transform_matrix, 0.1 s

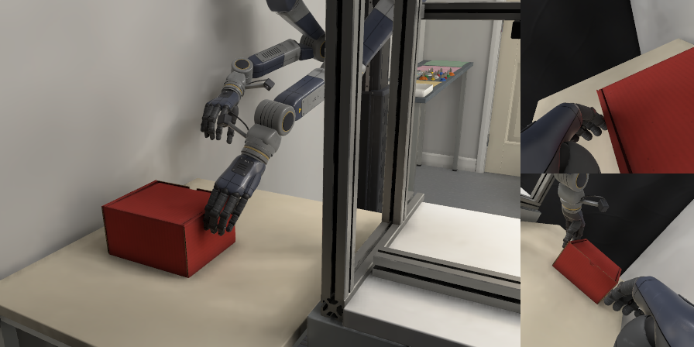R 311 -244 155, 38 7 -92, 91 16 39, 74, tips 15 2 124, 21 91 126, 4 92 125, -13 92 121, -27 92 108. L 635 -30 92, 5 -27 -96, -100 -7 -3, 80, tips 15 0 124, 21 -94 125, 4 -94 125, -12 -94 122, -27 -95 107. Base. Camera 1452 559 549, -81 -49 -34, -51 86 -3
right matrix: -0.176 0.908 0.381 0.311 0.984 0.161 0.070 -0.244 0.003 0.387 -0.922 0.155; gripper: 0.074; thumb: 0.015 0.002 0.124; index: 0.021 0.091 0.126; middle: 0.004 0.092 0.125; ring: -0.013 0.092 0.121; little: -0.027 0.092 0.108
left matrix: 0.061 -0.997 0.048 0.635 -0.961 -0.072 -0.265 -0.030 0.268 -0.030 -0.963 0.092; gripper: 0.080; thumb: 0.015 0.000 0.124; index: 0.021 -0.094 0.125; middle: 0.004 -0.094 0.125; ring: -0.012 -0.094 0.122; little: -0.027 -0.095 0.107
base: 0.000 0.000 0.000

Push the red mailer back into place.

right matrix: -0.176 0.908 0.381 0.311 0.984 0.161 0.071 -0.244 0.003 0.387 -0.922 0.155; thumb: 0.015 0.003 0.124; middle: 0.004 0.091 0.125; ring: -0.013 0.091 0.121; little: -0.027 0.093 0.108
left matrix: 0.053 -0.998 0.044 0.639 -0.962 -0.063 -0.265 -0.039 0.267 -0.028 -0.963 0.092; ring: -0.012 -0.095 0.122; little: -0.028 -0.096 0.106
